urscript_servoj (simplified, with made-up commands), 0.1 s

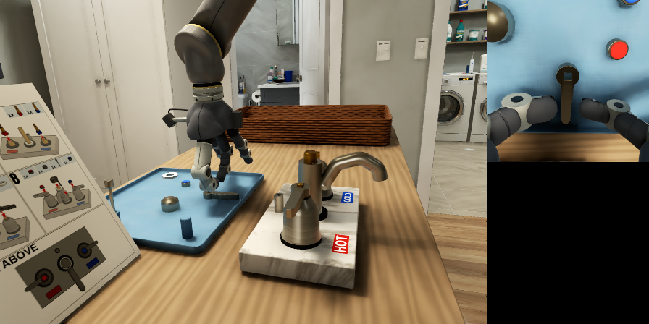R joints 2 44 -1 91 -17 51 69, 678 -44 878, 0 -6 -100, 12 -99 6, 21, tips 0 -23 157, 30 124 157, 0 21 160, -30 124 157. Torso joints 778. Base. Camera 328 537 1117, 43 -86 -28, -90 -43 -5
servoj([0.0338, 0.7718, -0.0198, 1.5946, -0.2919, 0.8823, 1.2119])
rq_move(221)
set_thumb([0.000, -0.023, 0.157])
set_index([0.030, 0.124, 0.157])
set_middle([0.000, 0.021, 0.160])
set_ring([-0.030, 0.124, 0.157])
set_torso([0.778])
set_base([0.000, 0.000, 0.0000])

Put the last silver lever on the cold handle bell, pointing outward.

servoj([0.0325, 0.7748, -0.0198, 1.5973, -0.2902, 0.8723, 1.2148])
rq_move(220)
set_index([0.030, 0.125, 0.157])
